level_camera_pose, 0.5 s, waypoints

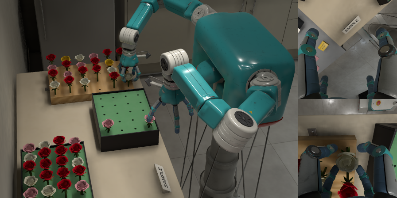R -55 1203 1739, 0 100 -1, -54 -1 -84, 54, tips 0 -34 123, 34 0 123, 0 34 123, -34 0 123. L 101 954 1155, 0 100 0, -26 0 96, 126, tips 0 73 123, 73 0 123, 0 -73 123, -73 0 123. Base. Camera 1259, 2 61 79, 100 -3 0
R486801685500600499446499416054t500500500i500500500m500500500r500500500 L525738539500600500474500596126t500500500i500500500m500500500r500500500 B500500500

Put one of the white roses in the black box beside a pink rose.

R486804685500600499446499416043t500505500i495500500m500494500r505500500
